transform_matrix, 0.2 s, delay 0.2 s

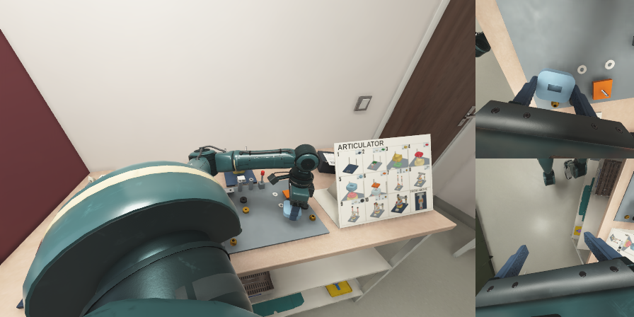R 390 -148 372, 0 0 -100, 0 100 0, 110. L 427 305 70, 0 0 -100, 68 73 0, 63. Base. Head 60 32. Camera 75 77 512, 42 73 -53, 86 -50 0
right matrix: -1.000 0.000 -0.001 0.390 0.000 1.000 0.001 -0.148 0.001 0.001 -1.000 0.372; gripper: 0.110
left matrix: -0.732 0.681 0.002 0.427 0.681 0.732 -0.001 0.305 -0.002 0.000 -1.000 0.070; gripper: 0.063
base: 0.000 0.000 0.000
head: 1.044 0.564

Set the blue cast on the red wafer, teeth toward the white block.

right matrix: -1.000 0.000 0.000 0.389 0.000 1.000 0.000 -0.148 0.000 0.000 -1.000 0.372
left matrix: -0.948 0.317 0.000 0.392 0.317 0.948 0.000 0.390 0.000 0.000 -1.000 0.110; gripper: 0.058
head: 1.042 0.564
